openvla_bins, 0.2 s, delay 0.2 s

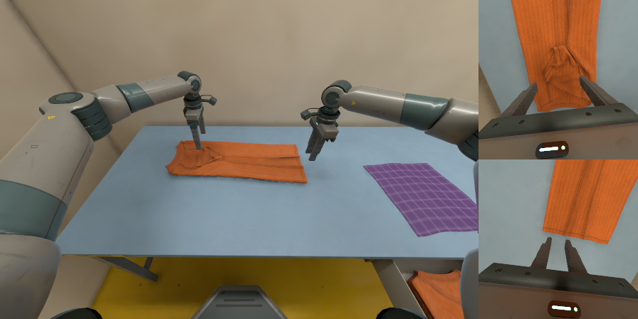R 306 -22 683, 0 71 71, -1 -71 71, 35. L -185 -101 773, 0 71 71, 0 71 -71, 110. Base. Head 0 45. Camera 1417, 0 -70 -71

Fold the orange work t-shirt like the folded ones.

119 133 124 128 139 140 109 136 130 127 127 138 138 140 128 128 128 128 128
